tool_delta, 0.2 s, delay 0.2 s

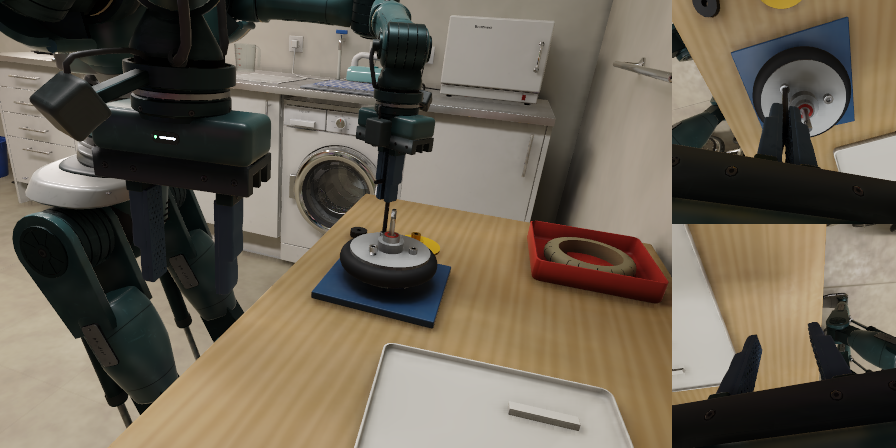R -101 178 322, -2 100 0, -98 -1 19, 49. L 93 228 685, -1 100 -1, 66 0 -75, 5. Base. Camera 371, 2 38 92, 100 -6 0

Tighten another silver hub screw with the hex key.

R500500500 L502497500501500608495 B500500500
